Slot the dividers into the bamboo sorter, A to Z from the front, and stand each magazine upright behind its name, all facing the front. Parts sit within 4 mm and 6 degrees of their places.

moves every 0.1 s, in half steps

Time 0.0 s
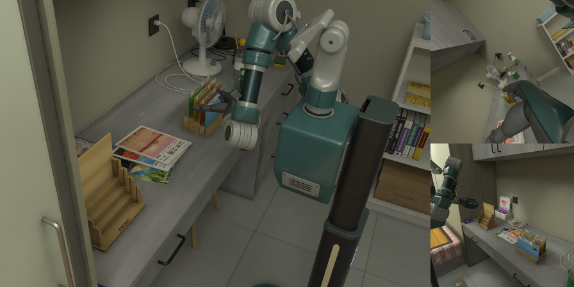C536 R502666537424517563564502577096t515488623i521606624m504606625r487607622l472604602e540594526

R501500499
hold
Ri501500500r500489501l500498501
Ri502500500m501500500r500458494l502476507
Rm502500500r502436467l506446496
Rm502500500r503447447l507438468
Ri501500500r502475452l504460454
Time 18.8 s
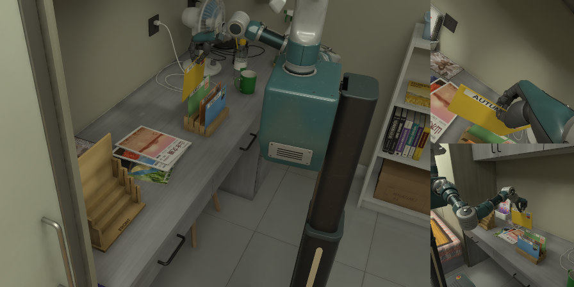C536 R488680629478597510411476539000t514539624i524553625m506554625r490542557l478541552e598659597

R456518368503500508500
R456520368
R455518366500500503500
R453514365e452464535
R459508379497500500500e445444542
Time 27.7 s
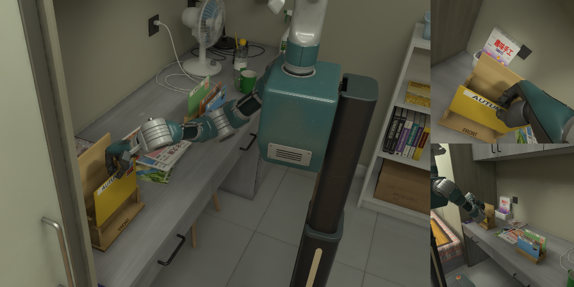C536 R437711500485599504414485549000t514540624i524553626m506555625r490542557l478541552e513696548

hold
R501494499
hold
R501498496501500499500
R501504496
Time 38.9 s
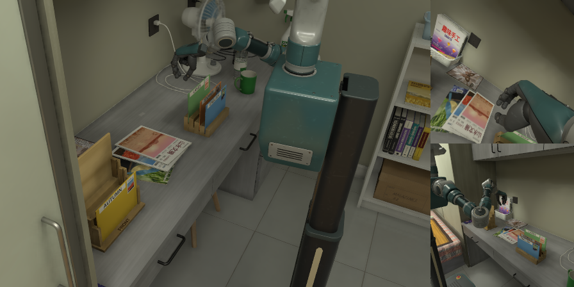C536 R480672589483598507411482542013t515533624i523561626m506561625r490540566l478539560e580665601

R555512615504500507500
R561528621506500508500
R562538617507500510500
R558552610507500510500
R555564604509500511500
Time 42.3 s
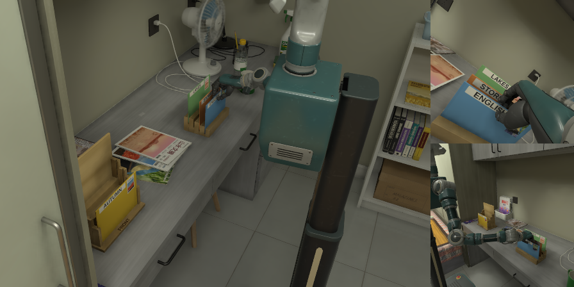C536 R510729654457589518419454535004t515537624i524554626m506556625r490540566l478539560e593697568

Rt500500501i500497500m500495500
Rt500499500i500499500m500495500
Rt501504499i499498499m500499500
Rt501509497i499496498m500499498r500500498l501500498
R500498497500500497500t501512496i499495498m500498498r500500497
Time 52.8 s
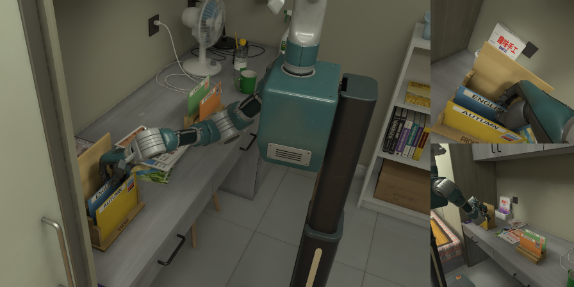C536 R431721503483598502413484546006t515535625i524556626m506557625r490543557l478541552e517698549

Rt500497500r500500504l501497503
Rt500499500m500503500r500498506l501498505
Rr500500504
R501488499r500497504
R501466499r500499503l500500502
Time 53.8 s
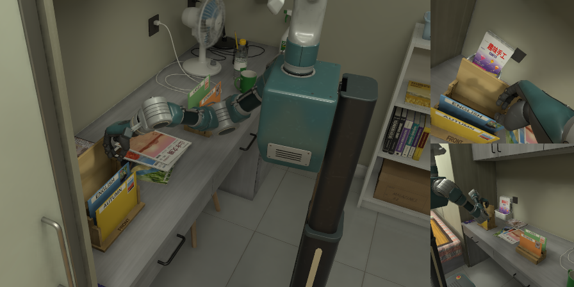C536 R436700513484599501413485546013t515532625i524560626m506561625r490541566l478539559e515694556

R551414591e518474571
R549418593503498497500
R548424597
R548432600501498499500
R547438607501498499500
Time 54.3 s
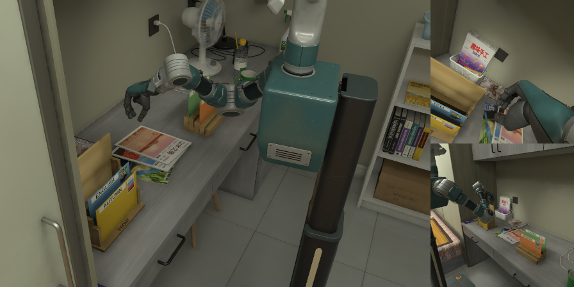C536 R448681538485599502412486544013t515532625i524560626m506561625r490541566l479539560e521687573

R547444610503498500500e557464576
R545450614e569462576
R544456615
R541464618503498500500
R541470621504498501500
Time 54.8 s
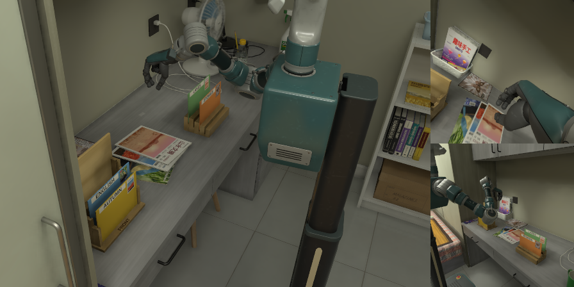C536 R459670568485599503411485543013t515532625i524560626m506561625r490541566l479539560e539679591

R541474621
R542478623503500503500
R541484624504500504500
R541492624506500506500
R542504623506498506500
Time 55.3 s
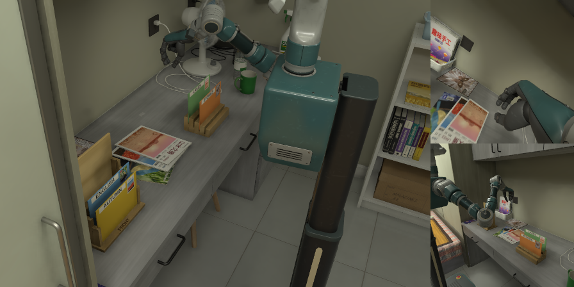C536 R469666600482598506411481541013t515532625i524560626m506561625r490541566l479539560e564671600

R544518621504498507500
R544530621506500508500
R544544615506502508500
R544556610507500510500
R542570603507500510500
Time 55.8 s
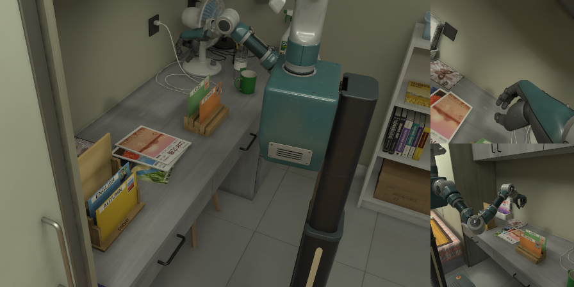C536 R479676630475596509412473539013t515532625i524560626m506561625r490541566l479539560e578678594

R539580597509500511500
R538588590509502511500
R538594584509502514500
R536596580509500514500
R535594579507500513500
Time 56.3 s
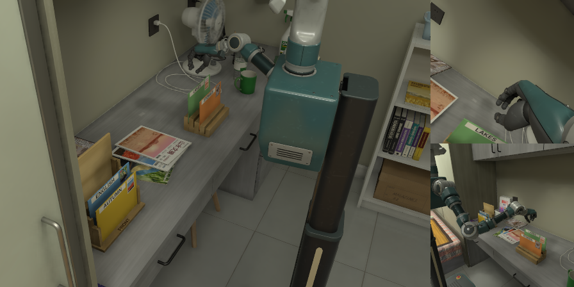C536 R487699653465592515415462537013t515532625i524560626m506561625r490541566l479539560e583687585

R530582566507500510500
R522562549507500507500
R514536528506500506500
hold
R503500500
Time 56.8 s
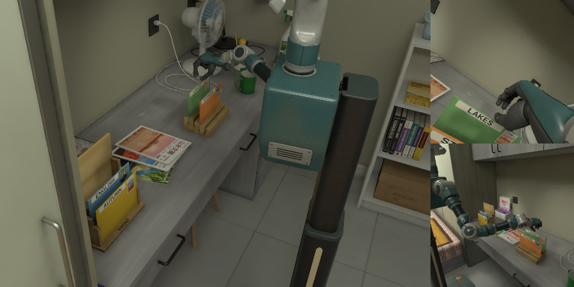C536 R491711663460590517417456535013t515532625i524560626m506561625r490541566l479539560e581690583

hold
hold
hold
R501498496
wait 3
R504514496
R507532496499502499500
R507542496
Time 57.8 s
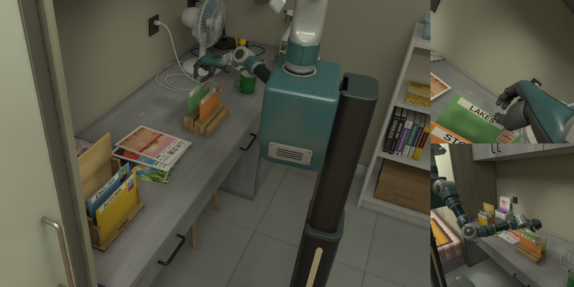C536 R492714663460590517417457536013t515532625i524560626m506561625r490541566l479539560e580691582

R504536499t500504500i500496500m501497500
R503532497501500499500t500507500i500494500m501495500
R501526496i500494500m500495500
R501516496t500506500i500493500m500494500
Rt500501500i500498500m500494500
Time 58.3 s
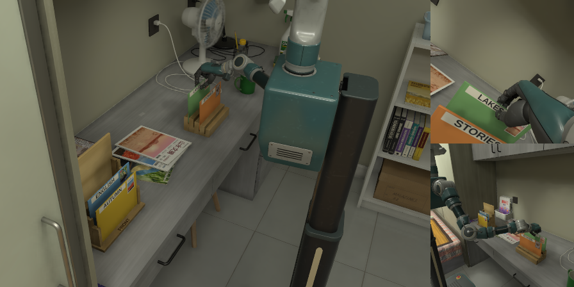C536 R492722663461590518417457536003t515538625i524556627m506556626r490541566l479539560e579693580

Rt500504498i499496498m500499499
Rt501509497i498493497m499499498r500500499l500500499
Rt502516495i498494497m499499498r500500497l500500497
R501500499t502515495i499495497m500497498l501500497
R501496499499500496500t502514496i499496498r500500497
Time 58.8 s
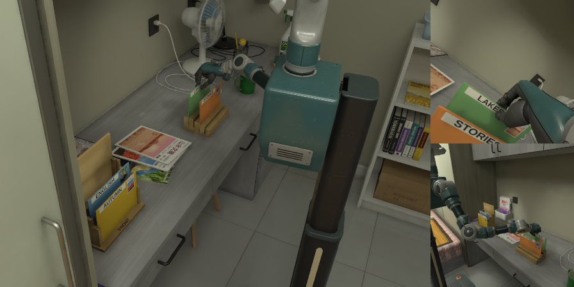C536 R492721663461590518417457536002t514537625i524554627m506553624r490540564l479539557e579693580

R499490499497500492500t502513496i499496497m500498499r500500497l501501497
R497482500493498487500
R494470500491498483500t502512497i499497498r500500497
R494458497488498478500t501510497r500501497l500500498
R493448490490500476500l500500498
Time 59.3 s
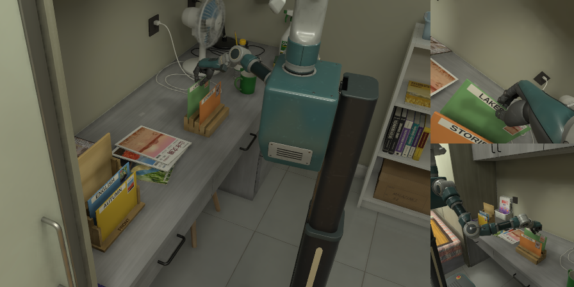C536 R492717663473596511412471538000t515540625i524554626m506555625r490541560l479540554e579686587

R491440480491500477500t501508497i499495498m500496498r500501498l500501498
R484440462491500483500
R478440442496500490500r500501498l500501499
R474448421499500499500i499497499
R468458401501498504500
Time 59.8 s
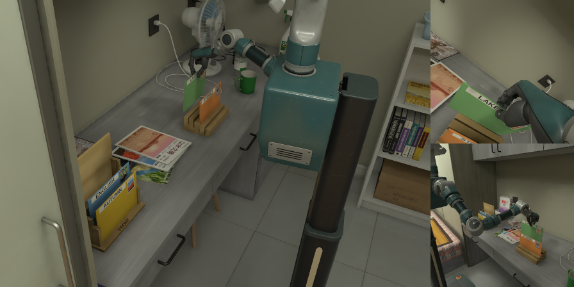C536 R488703652486599507410484540000t515539625i524553625m506554624r490542557l478541552e581680592

R463470386503500508500e508536469
R460480377504500510500
R457486375504500510500
R457486375503500508500
R457486375503500506500
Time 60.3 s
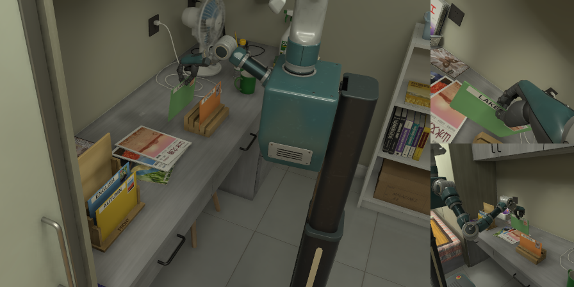C536 R477698623478597510411476539000t515539624i524554626m506554624r490542557l478541552e582689583

R456482376
R456478376
R456476376e445526482
R456476376499498499500e432526481
R455474375497498497500
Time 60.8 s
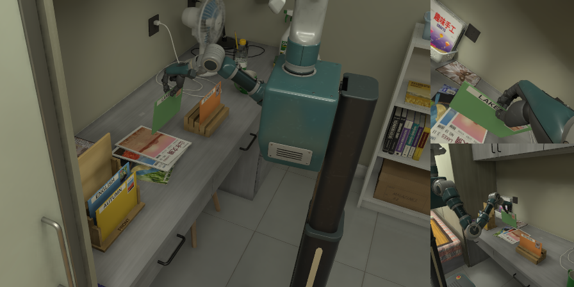C536 R466693592477597511412474539000t515539624i524554626m506554624r490542557l478541552e570696578

R455470378497500494500
R455470378496500493500
R455472378496500493500
R453474376496498493500
R452476378497498494500
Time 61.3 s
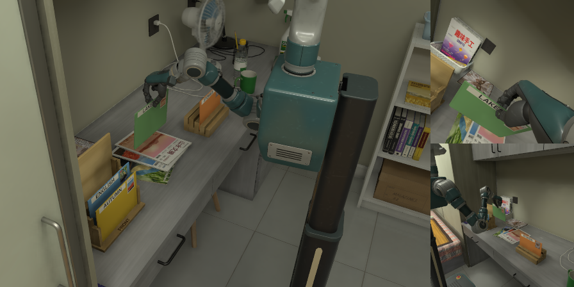C536 R455686562482598509411480540000t515539624i524554626m506554624r490542557l478541552e543699571

R450480379497500494500
R449484378499500496500
R446488378
R446492378499498499500e417478444
R446494380e418456473
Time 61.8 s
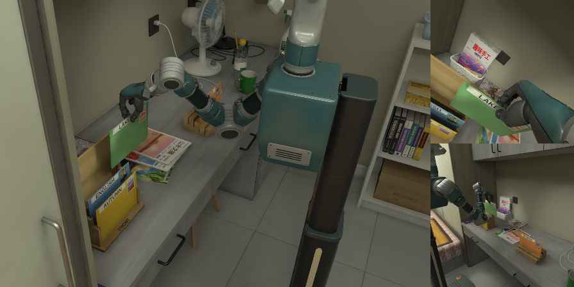C536 R442683531485599508410483540000t515539624i524554626m506554624r490542557l478541552e518697555

R448496387e419438494
R452498397e426436492
R459500413t500508498i500498500e442454474
R468498430e459474462
R478498448
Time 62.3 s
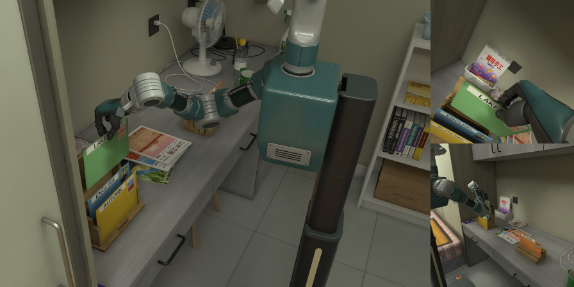C536 R430683508485599508410483540000t515539625i524554626m506554624r490542557l478541552e502685550

R487498468
R494500483
R499500493
R501498496
hold
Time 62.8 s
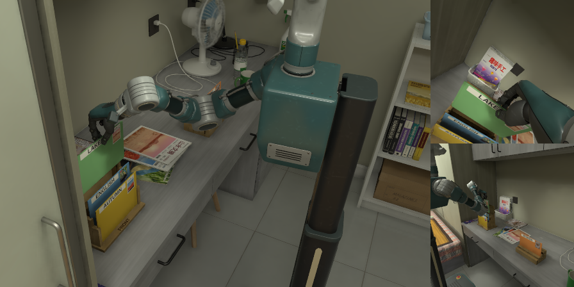C536 R428683503485599507410483540000t515540625i524554626m506554624r490542557l478541552e500684546

hold
hold
hold
hold
R500514500
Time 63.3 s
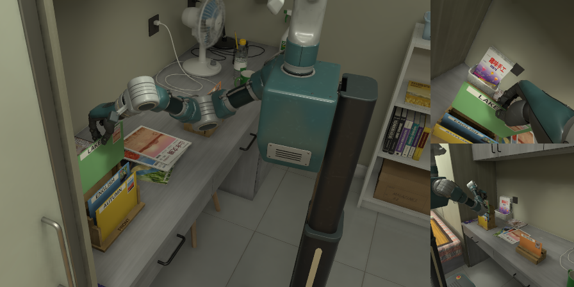C536 R428683503485599507410483540000t515540625i524554626m506554624r490542557l478541552e500684546

R499528501
R497538503500498500500
R497536503
R499536501500498500500
R499534501499498501500
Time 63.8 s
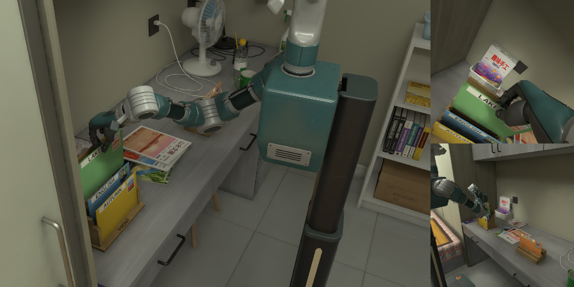C536 R427691504485599507409483539000t515540625i524554626m506554624r490542557l478541552e504688548

R500522500
hold
R503498497500500500500
hold
hold
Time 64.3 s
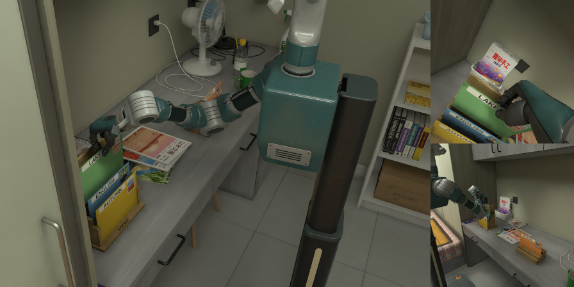C536 R427694505484599506409483538000t515540625i524554626m506554624r490542557l478541552e505689548

hold
hold
R499504496
R499510496500498500500t501508497i499497498
R499516496
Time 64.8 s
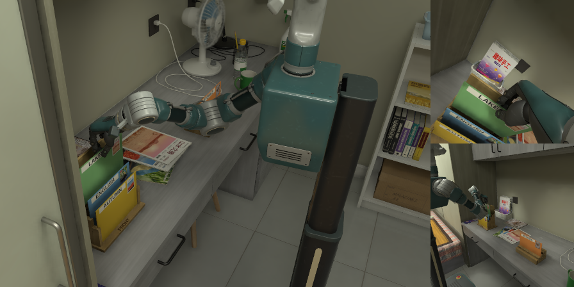C536 R426695504484599506409483538000t515540625i524554626m506554624r490542557l478541552e505689548

R501516499
R503510497
hold
hold
hold
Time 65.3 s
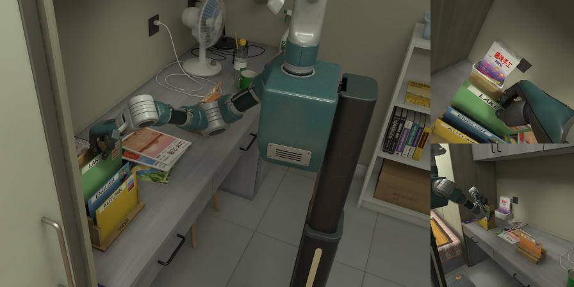C536 R427697504485599506409483538000t515540624i524554625m506554624r490542557l478541552e507690548

hold
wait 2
R501494496501500499500
R501490496504500499500
R501488496507500499500
R504488496508502497500
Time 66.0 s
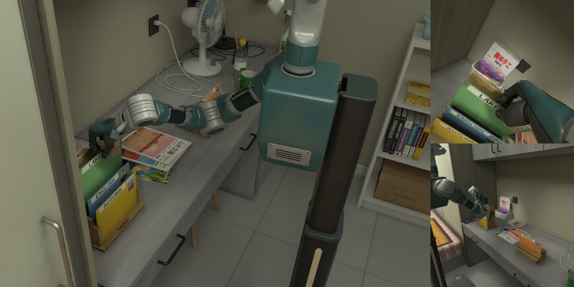C536 R427696504486599509409483537000t515540624i524554625m506554624r490542557l478541552e505689548

R503488494507502496500
R501488496506500497500
R501492496504500499500
R503496497
hold
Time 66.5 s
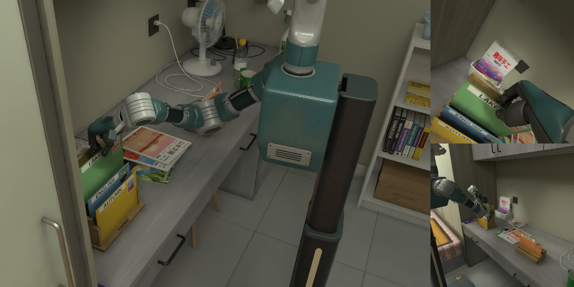C536 R427694504488598513409484537000t515540624i524554625m506554624r490542557l478541552e503687546

hold
hold
hold
hold
R501506499499500501500
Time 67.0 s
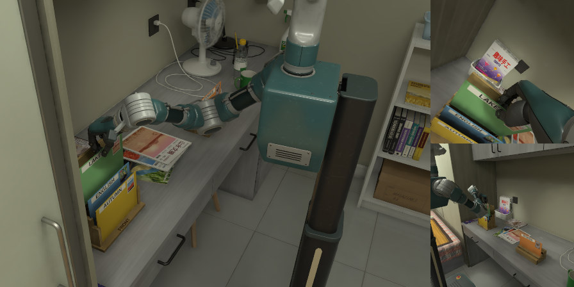C536 R427694504488598512409484537000t515540624i524554625m506554624r490542557l478541552e503687546

R501512501
R501516501497500500500
R501516499e506502508
hold
hold
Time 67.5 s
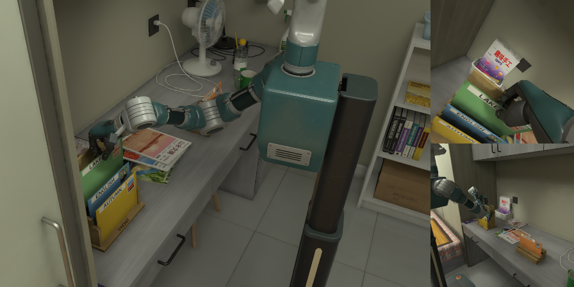C536 R427698504487599511409484537000t515540624i524554625m506554624r490542557l478541552e505688548

hold
hold
hold
hold
hold
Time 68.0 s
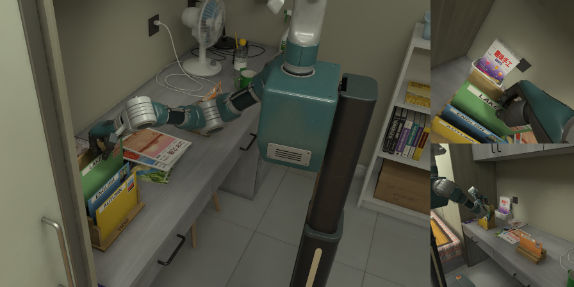C536 R427698504487599511409484537000t515540624i524554625m506554624r490542557l478541552e505688548

R501520499t500511497i499496499m499495498
R500542500t500513495i499495498m499494497
R499558501501500501500r500501499
R497560500t501513495
R499558499m500494497l500501499
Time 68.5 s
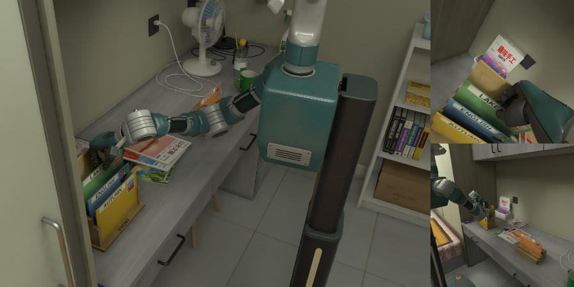C536 R426709505487598511409484537000t515540624i524554625m506554624r490543556l478541551e508692548

R499550499
R501528499
R501512499
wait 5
Rt500506498i499497499m500497498
Rt499500500i500499500m500499500
Rt500499500i500501500m500501500
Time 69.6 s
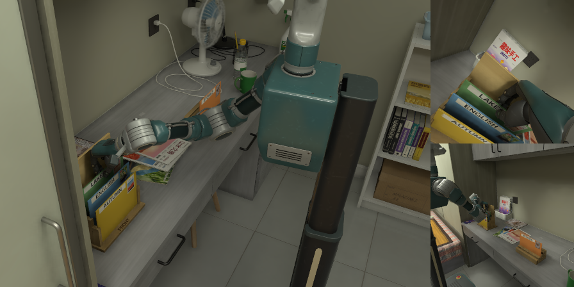C536 R426714505487598511409483537000t515539625i524554625m507554624r490543556l478542551e511694548

Rt500499500i500502500m500502500
Rt500498500i500503500m500503500
Rt500497500i500503500m500503500
Rt500496500i500504500m500504500
Rm500502501r500498504l500498503
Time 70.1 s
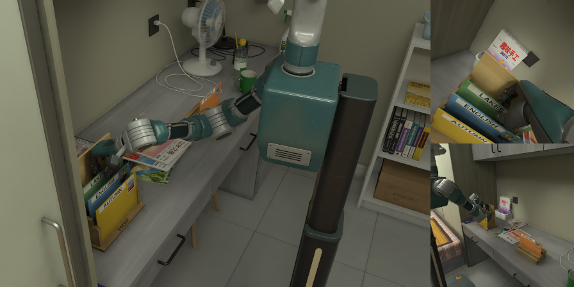C536 R426715505487598511409483537008t515535625i524559625m507558624r490543556l478542551e511694548

Rm500502501r500499504
Rt500499500r500499503l501498506
R500486497t500499500r500499506
R500466497
R504442504r500499505l500500502e482482510
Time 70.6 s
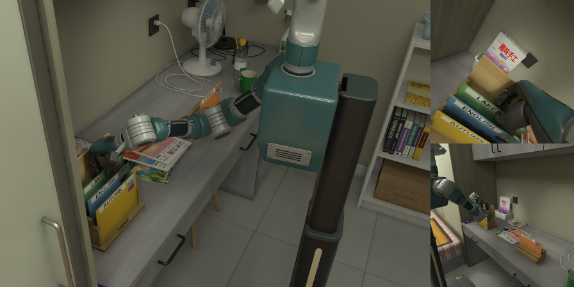C536 R426710505487598511409483537011t515534625i524560625m507559625r490540564l479540557e510693548

R513426518m500501500l500500502e483478523
R526420542500500503500t500499500i499501500m500501500e496480541
R542422569501500504500e516484561
R552428590503500506500l500499501e532486576
R555434598503500506500r500500501e541486582
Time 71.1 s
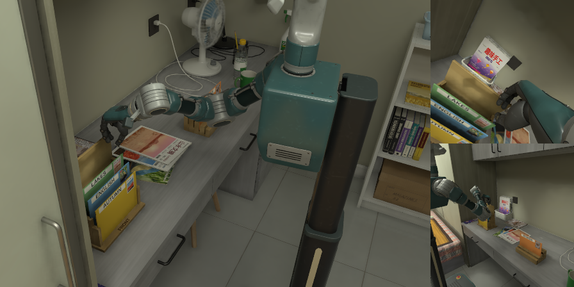C536 R434692521483598512409480537013t515533625i523561625m507560625r490540565l478539559e511689560

R556440600501500504500e548486580
R556442600501500504500e555482581
R558448601501500504500e563478581
R559454605501500504500
R559460608501502504500
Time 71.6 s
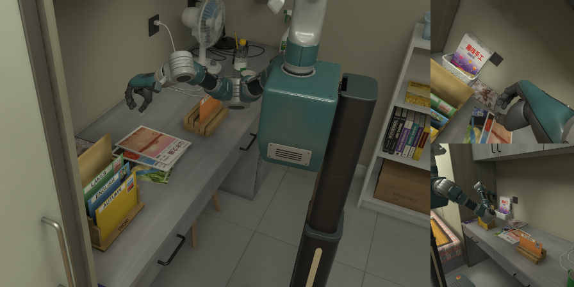C536 R448678547479597512410476537013t515533624i523561625m507560625r490540566l478539560e526684580

R559464608501502504500
R559470608
R559474611500500503500e624452571
R559480614500500503500
R561482615500500503500
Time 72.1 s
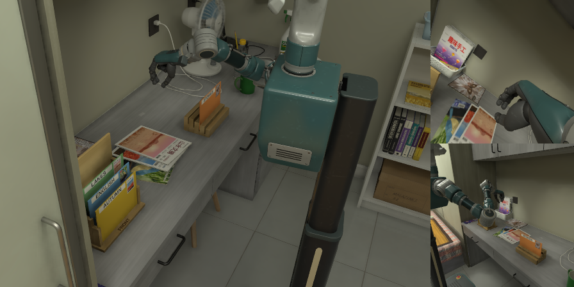C536 R463672576477596512411474537013t515533624i523561625m507560625r490540566l478539560e554674598

R559488611500502503500
R555492604501502504500e626452511
R554498600501500504500e604492485
R555508604501500504500
R559522611503502506500
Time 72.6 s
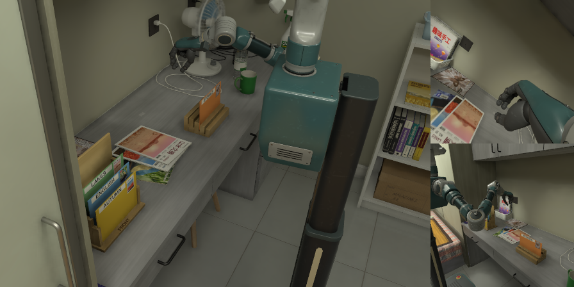C536 R476672603474596512412471537013t515533624i523561625m507560625r490540566l478539560e583667599

R562534614503502506500
R562544611503502506500
R559554603504502507500
R556564597504502507500
R553574591506502508500
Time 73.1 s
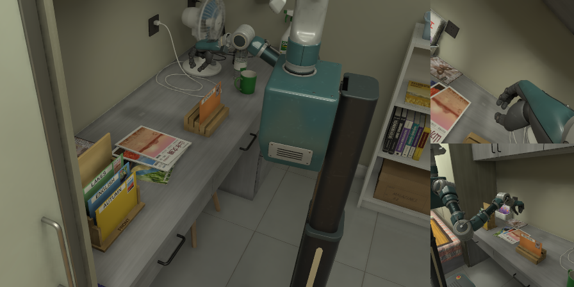C536 R490685630468594514414465537013t515533624i523561625m507560625r490540566l478539560e596680586

R549580587506502508500
R546588581506502508500
R543590579506502508500
R542592574504500510500
R539584566503500508500
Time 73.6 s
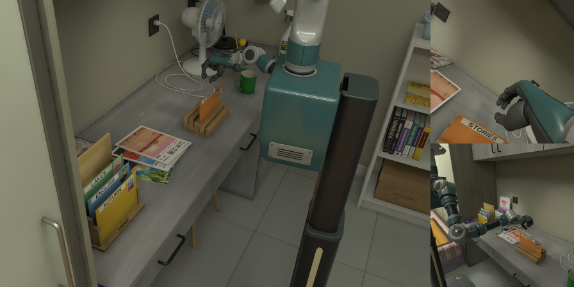C536 R501708651461590517417457536013t515533624i523561625m507560625r490540566l478539560e599685579

R530564552503502506500
R519542532503502503500
R509518514
hold
hold
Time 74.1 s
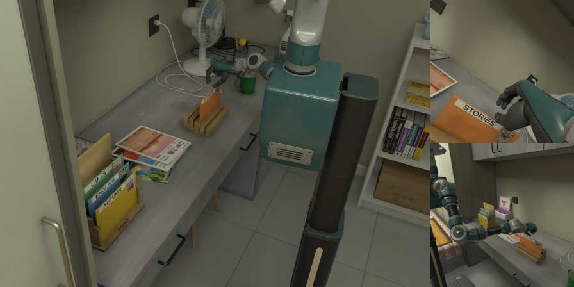C536 R504715658459589518418455536013t515533624i523561625m507560625r490540566l478539560e596688578

hold
hold
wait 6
R499516496501498501500
R497534494
R500544494
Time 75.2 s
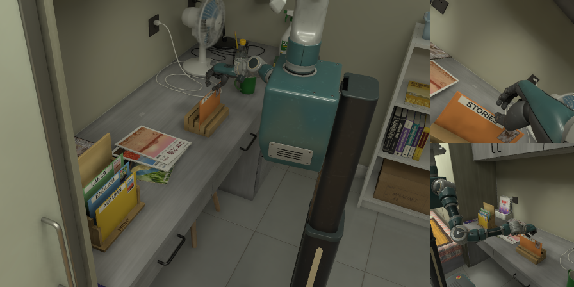C536 R504720657458589518418455535013t515533624i523561625m507560625r490540566l478539560e595689577

R501538496t500503500i500497500m500497500
R501534496t500506500i500495500m500495500
R500528497
R500518497t500505500i500495500m500495500
R500506497t500505500i500495500m500495500
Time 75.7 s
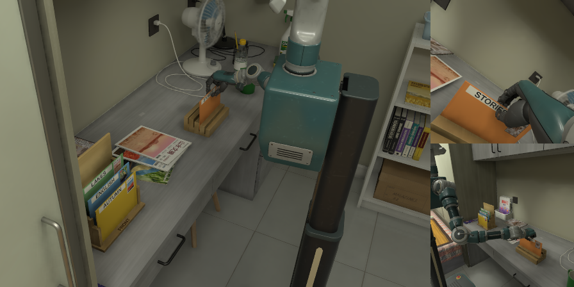C536 R504727657458589518418454535003t515538625i524556626m507555626r490540566l478539560e593692575

Rt500500499i500494500m499500500
Rt501504499i500498499m499498499r500500499
Rt501509497i499496498m499497498r500500498l501501498
R500498497500500497500t502513496i498496497m500495497r500500497
R499492499499500496500t501510497i499496498m500496498r500500497l501501497
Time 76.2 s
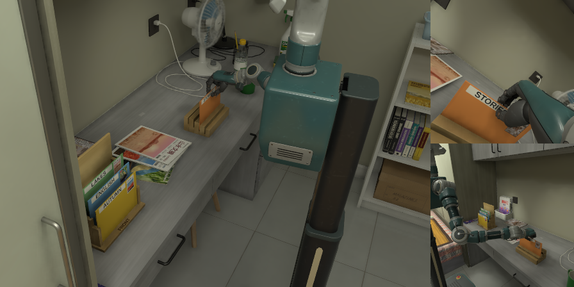C536 R504727657459590518418456535000t515539624i523555625m506555625r490540564l479540558e593692575

R499486499497500492500t501508497r500500497
R499478499494500486500r500500497l500500498
R496468499491500480500r500500497l500500498
R494458500488500478500t501507498r500500497l500500498
R490450493487500476500r500500497l500501498e505440552
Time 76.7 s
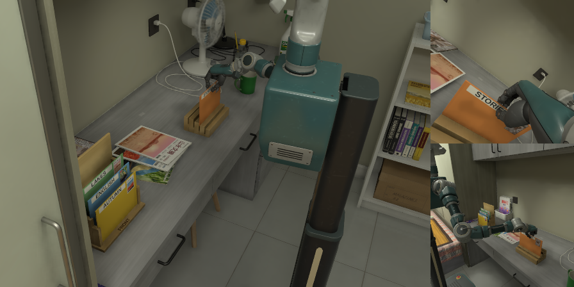C536 R504720657473596512412471538000t515539624i524554625m506554625r491540560l479540554e595684582

R486442480490500476500i499497499l500501498
R477438464493500482500r499501498l500501498
R470438445496500490500m500497499
R461444426499500499500m500498499r499501499
R451450407501500504500
